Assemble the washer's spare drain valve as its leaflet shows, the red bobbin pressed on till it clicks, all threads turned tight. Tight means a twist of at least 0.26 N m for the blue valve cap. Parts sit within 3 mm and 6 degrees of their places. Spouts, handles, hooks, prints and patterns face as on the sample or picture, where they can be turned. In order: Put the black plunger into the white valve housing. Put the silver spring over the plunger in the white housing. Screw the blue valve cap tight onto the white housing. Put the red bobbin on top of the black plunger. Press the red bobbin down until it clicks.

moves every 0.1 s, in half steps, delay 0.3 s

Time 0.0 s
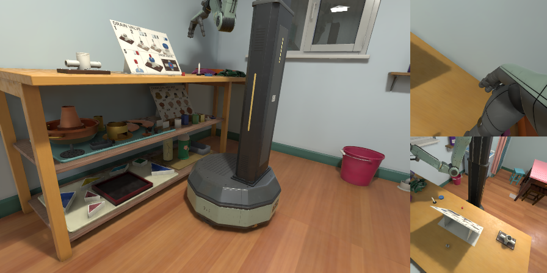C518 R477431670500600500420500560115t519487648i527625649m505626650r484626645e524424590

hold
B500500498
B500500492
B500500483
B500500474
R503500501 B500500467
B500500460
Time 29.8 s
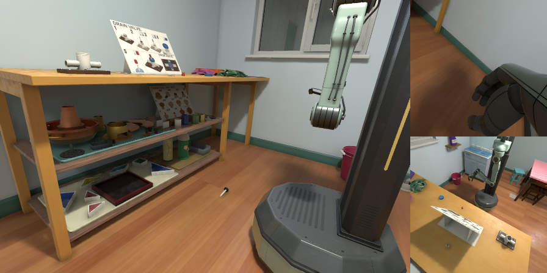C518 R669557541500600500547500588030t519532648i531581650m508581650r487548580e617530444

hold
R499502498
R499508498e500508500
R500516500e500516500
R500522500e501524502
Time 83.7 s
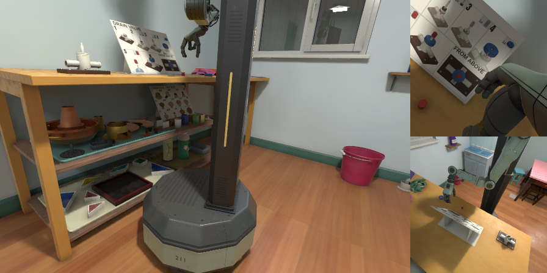C518 R475471598499600500411499546073t519510649i531602650m508602650r486548580e486428506

R568510588502526499500
R564522585502526499500
R558540577502528499500
R541568554501526497500
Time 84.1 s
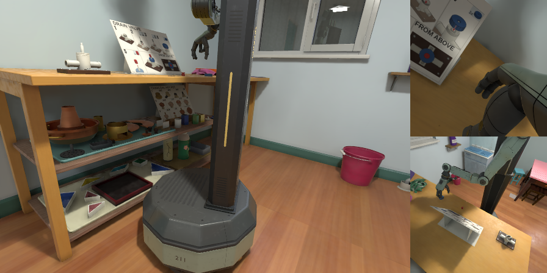C518 R490472617499600500421500562073t519510649i531602650m508602650r486548580e492422520

R524586533501526497500
R510584513502526499500
R504568503504526498500
R499550498501526497500
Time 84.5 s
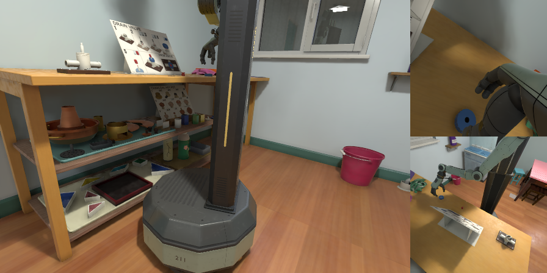C518 R502481633499600499434500575073t519510649i531603650m508602650r486548580e498415532

R497532499501524497500
R498514501
R499506498502504499500
R500500500
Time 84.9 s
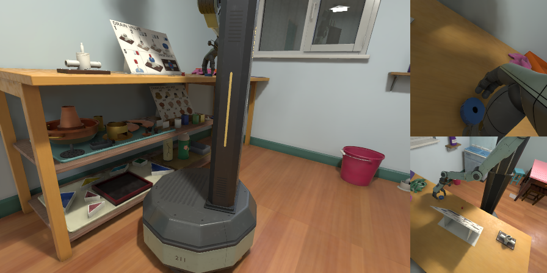C518 R504496634500600499450500587073t519510649i531602650m508602650r486548580e497415532

hold
hold
hold
R498500501
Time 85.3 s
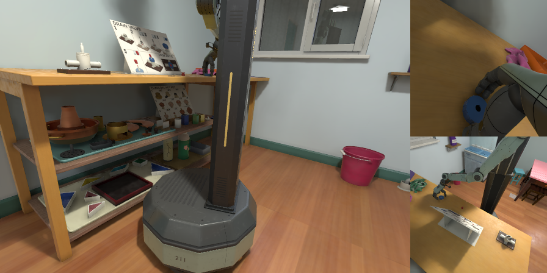C518 R503498634500600500456500590073t519510649i531602650m508602650r486548580e496416531

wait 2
Rt500502500i500499500m500499500
Rt500505500i500496500m500496500
Rt500506500i500495500m500495500
Rt500505500i500495500m500495500
Rt500504500i500495500m500495500
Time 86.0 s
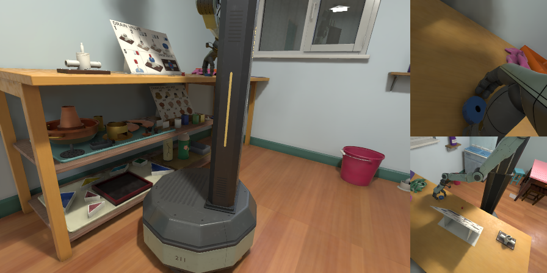C518 R503498635500600500456500590072t519510649i531602650m508602650r486548580e496416531

Rt500504500i500495500m500495500
Ri500495500m500495500
Rt500504500i500495500m500495500
Rt500504500i500495500m500495500
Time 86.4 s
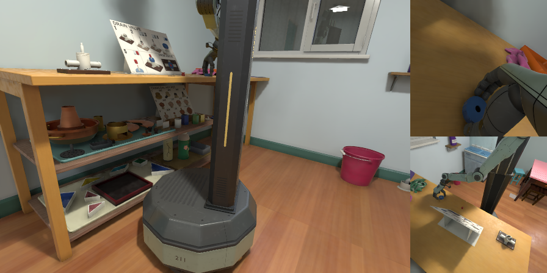C518 R503498635500600500456500590060t520517649i531596650m508596650r486548580e496416531

Rt500504500i500495500m500499500
Rt500499500i500495500
Rt500504499i500499499m500497499
Rt501512498i499496499m500493498r500500497
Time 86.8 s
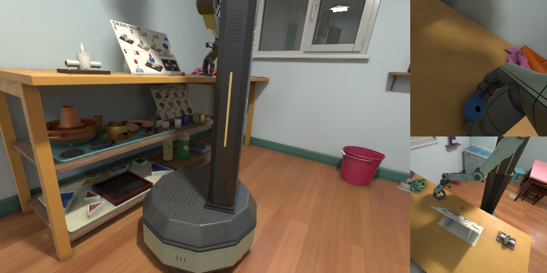C518 R503498635500600500456500590051t520520649i531590650m508591650r486548580e496416531

R500502500t501520497i499493499m500491498r500500496
R500500500t501520497i499491499m500491498
R500486500500494500500m500490498r500500497
R499470498500488500500i499490498r500500497
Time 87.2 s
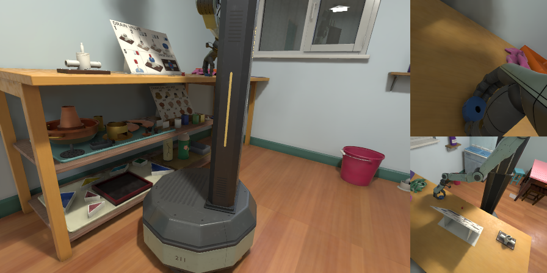C518 R503498634500600500456500590049t520520648i531588650m508590650r486548579e496416531

R500442500500482500500r500500497
R500416500498478501500r500501497
R496400495500474500500t501520496r500501497
R488398484500474500500
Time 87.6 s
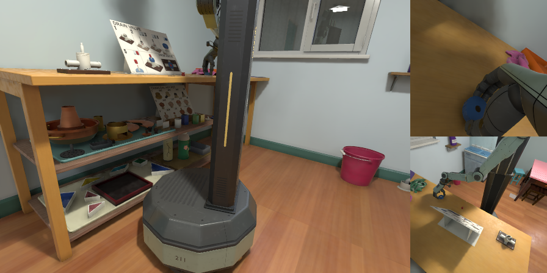C518 R503495634500600501452500587047t520522649i531588650m508589650r486548574e496416531

R474414464498474501500r500501497
R458432444498474501500
R445458426498472501500
R438480419498472501500r500502499
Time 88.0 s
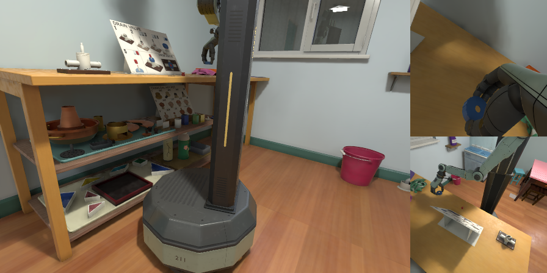C518 R502475633500600501437499577047t520522649i531588650m508589650r486549570e497416530

R434496416498474501500
R435500413496474502500
R435502413496472502500
R436502415498474501500
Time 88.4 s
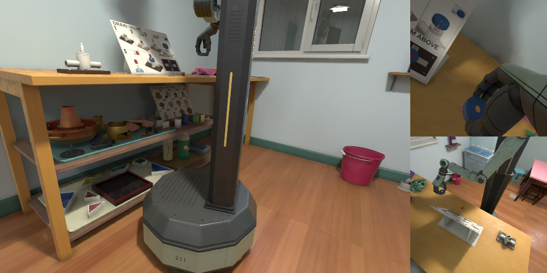C518 R491465619501600502422499563047t520522649i531588650m508589650r486551568e493422521

R434504416498474501500
R433502414498474501500
R435502413498472501500
R435502413498472501500
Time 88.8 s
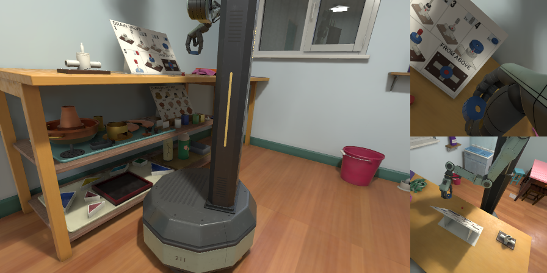C518 R478465602500600501413500548047t520522649i531588650m508589650r486552568e487427508

R436502415498474501500
R436502415496474502500
R436502415496474502500
R433502414498474501500
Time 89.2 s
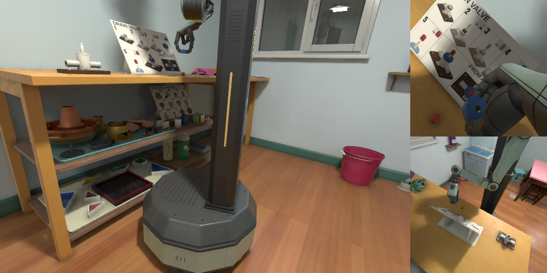C518 R462465582501600501404500528047t520522649i531588650m508589650r486552568e482430495

R434500416498474501500
R436500415499472503500
R436502415499472503500
R436502415499474503500
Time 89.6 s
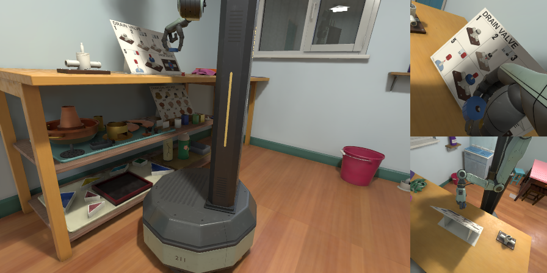C518 R448465563501600501400501508047t520522649i531588650m508589650r486552568e480431483

R436500415498474501500
R436500415498474501500
R434502416499474503500
R436502415497474504500
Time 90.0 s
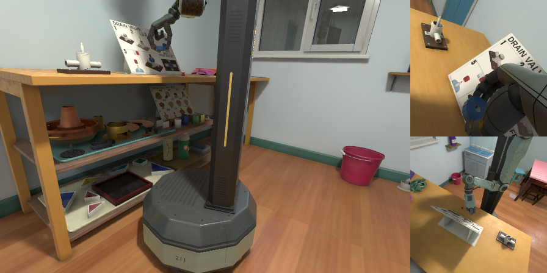C518 R434465545501600501401501488047t520522649i531588650m508589650r486552568e481431473

R436500415499474503500
R436502415498474501500
R434502416496474502500
R434500416497474504500
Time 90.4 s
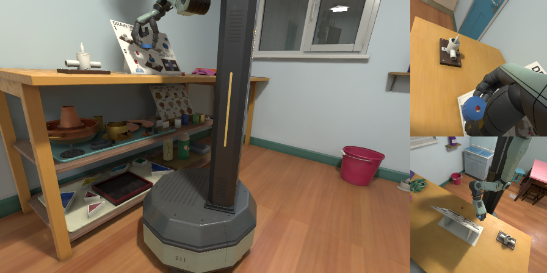C518 R419466527501600501405501468047t520522649i531588650m508589650r486552568e486431468

R434500416499474503500
R436502415499474503500
R435500413497474504500
R434500416496474502500
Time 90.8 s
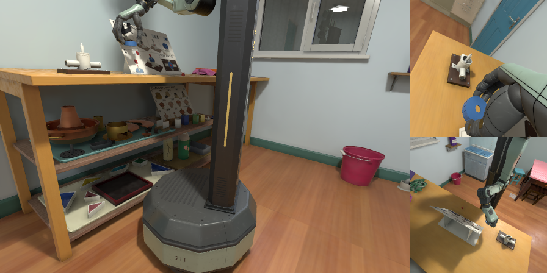C518 R407466511501600501412501452047t520522649i531588650m508589650r486552568e489431471

R434500416496474502500
R434502416498474501500
R438502421498474501500
R445500429496474502500
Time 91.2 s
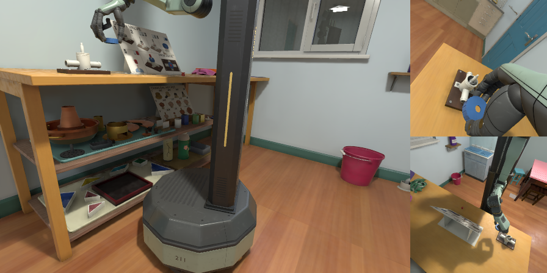C518 R391466490501600501425501434047t520522649i531588650m508589650r486552568e485431477

R458500444497478504500
R471500463499482503500
R484498481498490501500
R495498494498496501500
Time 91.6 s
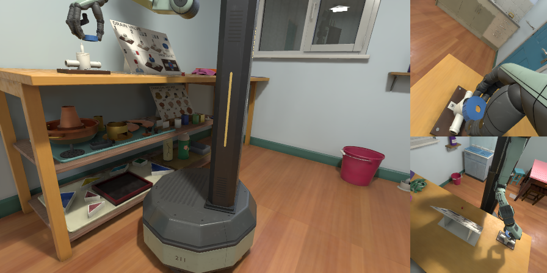C518 R378466473501600501440501420047t520522649i531588650m508589650r486552568e472431481

hold
hold
R498508501
R499518503
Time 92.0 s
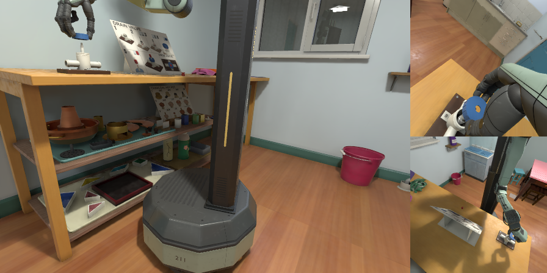C518 R374466468500600501447501415047t520522649i531588650m508589650r486552568e467431482

R501528502
R500532500
R500528500
R500526500
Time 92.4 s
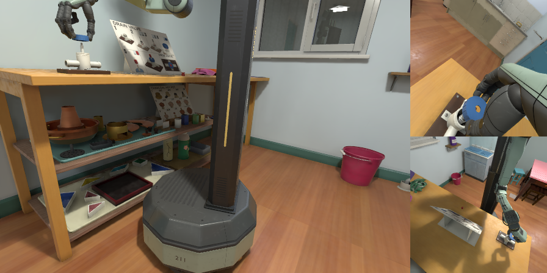C518 R374468468500600501447500415047t520522649i531588650m508589650r486552568e468431482

R500524500
R500524500
R500520500
R500516500
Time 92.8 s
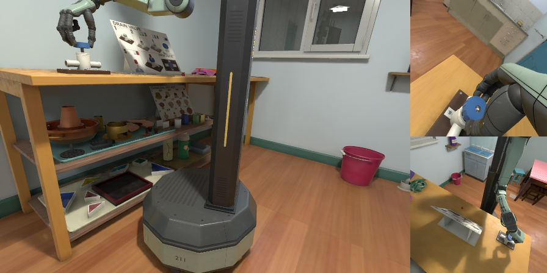C518 R374474468500600500447500415047t520522649i531588650m508589650r486552568e469431482

R500510500
R500508500500502500500
R500504500500516500500
R500504500500532500500
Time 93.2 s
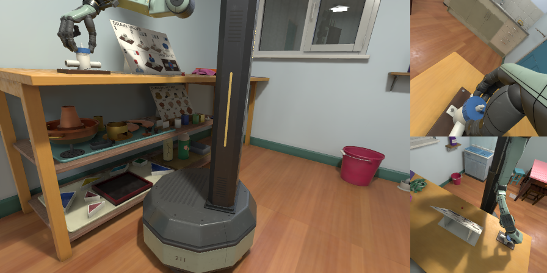C518 R374479468500600500447500415047t520522649i531588650m508589650r486552568e470431481

R500504500500550500500
R500504500500564500500
R500504500500566500500
R500504500501564502500
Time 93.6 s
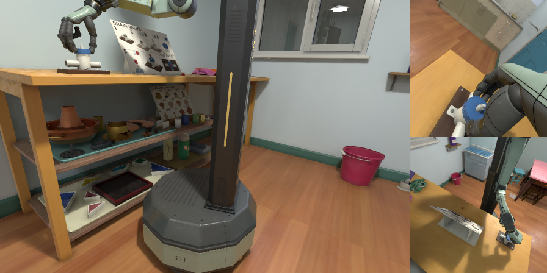C518 R374480468500600500437500422047t520522649i531588650m508589650r486552568e473431481

R500504500501560502500
R500504500501556502500
R501504502500554500500
R501504502500552500500
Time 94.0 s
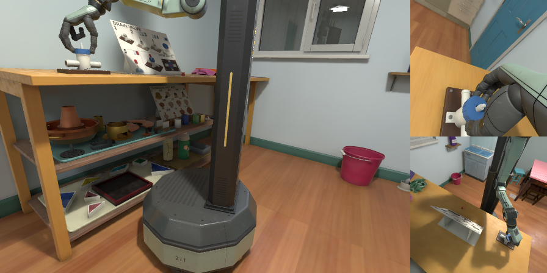C518 R374480468501600500411500454047t520522648i531588650m508589650r486552568e484431479

R501504502500552500500
R501504502502552499500
R501504502502554499500
R501504502502556499500
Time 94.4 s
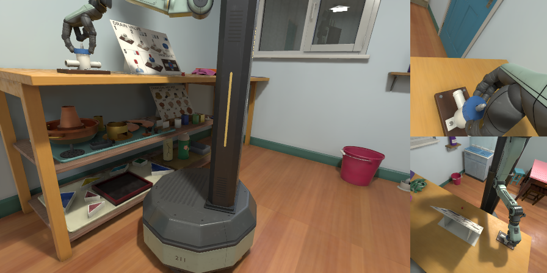C518 R373480468500600500400500499047t520522648i531588650m508589650r486552568e489431480

R501504502500542500500
R501504502500520500500
hold
hold
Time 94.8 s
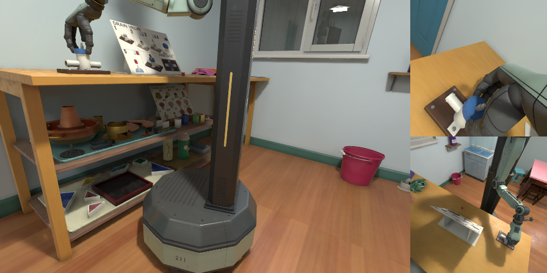C518 R373480468500600500408500539047t520522648i531588650m508589650r486552568e486431481

R501504502502502499500t500513498i499494499m500493498
Rt500504500i500498500m500498500
Rt500499500i500501500m500501500
R500504500499502498500
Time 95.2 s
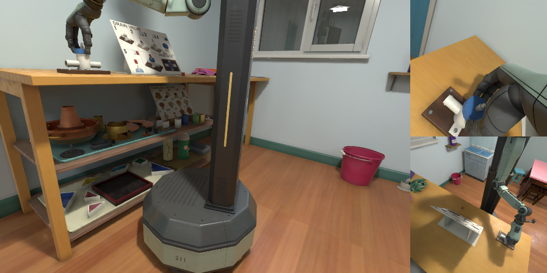C518 R373480468500600500412500547047t520522648i531588650m508589650r486552568e485431481

R488502499499498498500i500501500m500501500
R471500496500492500500t500499500i500501500m500501500
R461498487501486502500t501498500i500503500m500503500
R455498484501484502500t501500500i500507500m500506500r500498504
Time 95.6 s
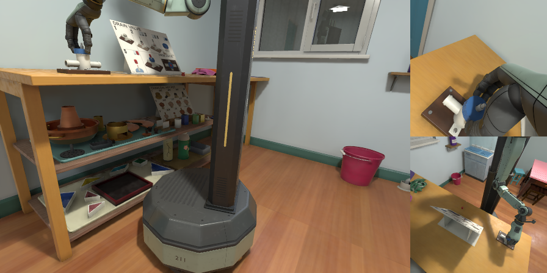C518 R373480468500600500412500548051t520520649i531589650m508591650r486552568e484431481

R451498490500484500500t500504500r500499506
R453500500500484500500t498506500r500499506
R459500512501484502500t495508500r500499506
R467500524501484502500t493508499r500498505
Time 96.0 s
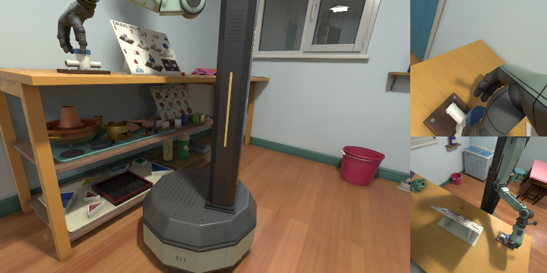C518 R368480466500600500409500541062t521511649i531591650m508593650r486552568e479431479

R480500534500482500500t492505499r500498505
R492502539500482500500t489502499
R505502539501482502500t489497500
R519502535501482502500t492493500
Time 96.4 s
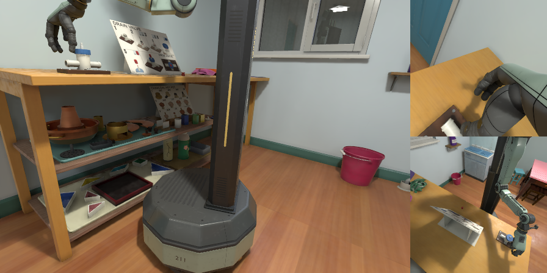C518 R357480467500600500404500529060t526517649i531596650m508597650r486549577e472431478

R529502524500482500500t495491501
R537502513500484500500t499491501
R540502501500484500500t501490501
R541502489500484500500t504492500
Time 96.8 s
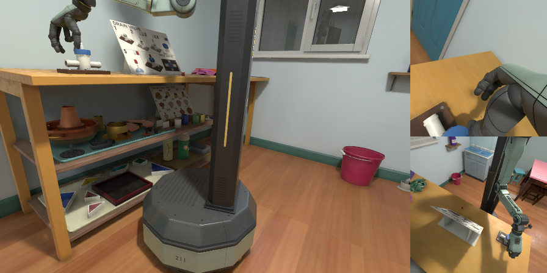C518 R357480475500600500401500517054t515523648i531596650m508597650r486548580e473431479

R538502478500484500500t506493500
R531500468500484500500t507496500
R518500458500484500500t508499501
R507500453500484500500t507502501
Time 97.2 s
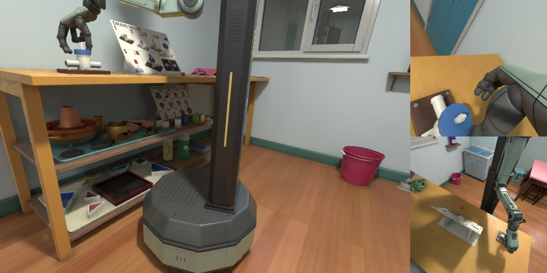C518 R365480476500600500400500504063t512514648i531596650m508597650r486548580e481431480

R494502454497486499500t506505500
R484502457497486499500t504507500
R472500464500484500500t502508500
R464500475500484500500t500508500
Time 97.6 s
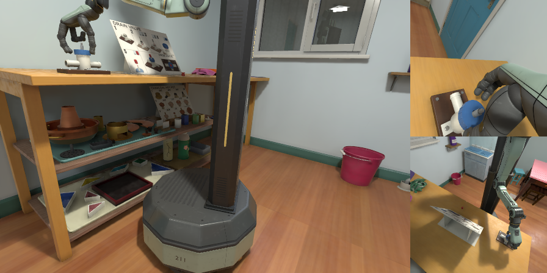C518 R370480468500600501400500493070t517507648i531596650m508597650r486548580e485431480

R459500488498484501500t498508500
R459500502498484501500t496507500
R463500515500484500500t495505500
R470500525501484502500t492502500
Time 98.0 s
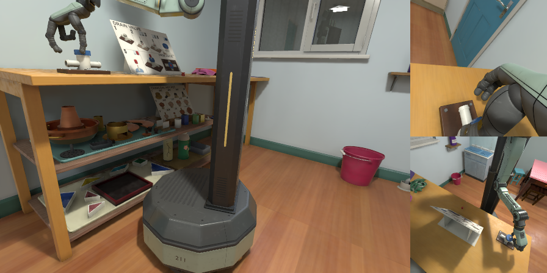C518 R365481459500600500402501480065t525512649i531596650m508597650r486548580e479431480

R483502534500484500500t492498500
R495502540500482500500t492495500
R510502540500482500500t494491500
R521504535500484500500t496489500
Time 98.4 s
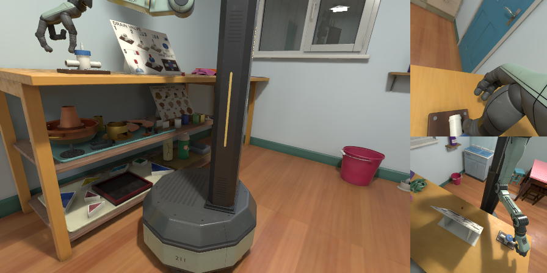C518 R358480460500600500405500468055t524522649i531596650m508597650r486548580e470431479

R534504526500484500500t499488500
R541502516500484500500t502488500
R546502503499484498500t505491500
R545502492499486498500t507494501
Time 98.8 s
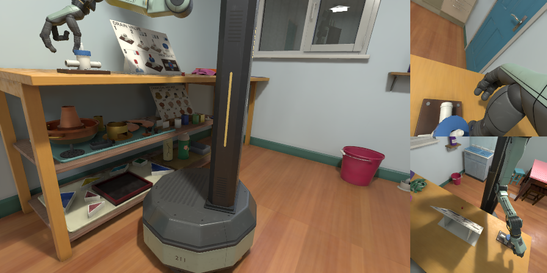C518 R358481468500600500410500456055t514522648i531596650m508597650r486548580e469431480

R539502484502488499500t509498501
R528502480502490499500t508502501
R516502486499494498500t507505500
Rt505506500
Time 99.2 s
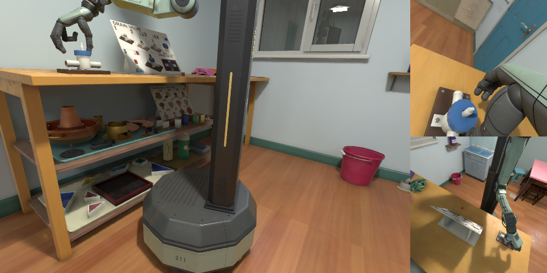C518 R367481469500600500416500446068t514509648i531596650m508597650r486548580e475431480

R498500501500500500500t503507500
Rt501508500
R499500498t500509500
R501500493t500509500
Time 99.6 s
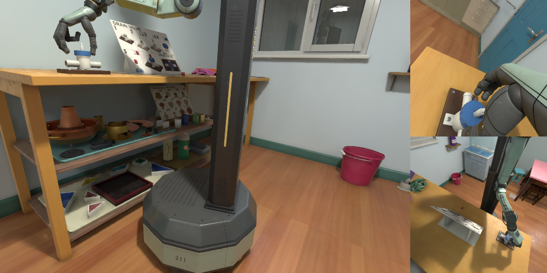C518 R371481466500600500419500441068t522509648i531596650m508597650r486548580e478431480

R502500486t499510500
R502500475t499511500
R500500467
R492500464t498512500
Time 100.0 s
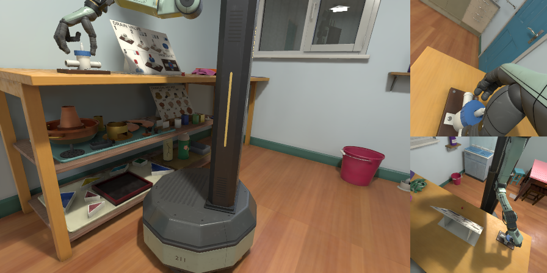C518 R372481466500600500419500441067t521510649i531596650m508597650r486548580e478431480

R482502466t498511500
R472500473t496510499
R465500481
R463502491t494504499
